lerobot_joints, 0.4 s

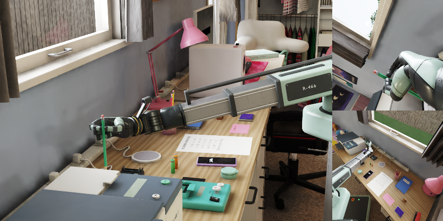R joints 22 79 135 135 112 -40 -21, 870 -153 980, 61 79 10, 79 -61 1, 0, tips 18 36 106, 19 54 108, 7 45 65, -10 40 60. Torso joints 568. Camera 1379 1133 1423, -47 -84 -27, -87 49 -2
{"j1.pos": 21.7, "j2.pos": 78.5, "j3.pos": 135.0, "j4.pos": 135.0, "j5.pos": 111.9, "j6.pos": -39.9, "j7.pos": -21.0, "grip.pos": 0, "thumb_x.pos": 17.7, "thumb_y.pos": 36.1, "thumb_z.pos": 105.9, "index_x.pos": 18.9, "index_y.pos": 53.5, "index_z.pos": 107.8, "middle_x.pos": 6.6, "middle_y.pos": 44.5, "middle_z.pos": 64.9, "ring_x.pos": -9.9, "ring_y.pos": 39.6, "ring_z.pos": 59.8, "t1.pos": 568.0}

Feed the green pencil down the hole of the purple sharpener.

{"j1.pos": 21.7, "j2.pos": 78.3, "j3.pos": 135.6, "j4.pos": 135.6, "j5.pos": 112.1, "j6.pos": -40.0, "j7.pos": -21.4, "grip.pos": 0, "thumb_x.pos": 18.5, "thumb_y.pos": 39.7, "thumb_z.pos": 104.1, "index_x.pos": 19.8, "index_y.pos": 50.3, "index_z.pos": 105.9, "middle_x.pos": 6.5, "middle_y.pos": 44.1, "middle_z.pos": 65.3, "ring_x.pos": -10.0, "ring_y.pos": 40.3, "ring_z.pos": 59.9, "t1.pos": 568.0}
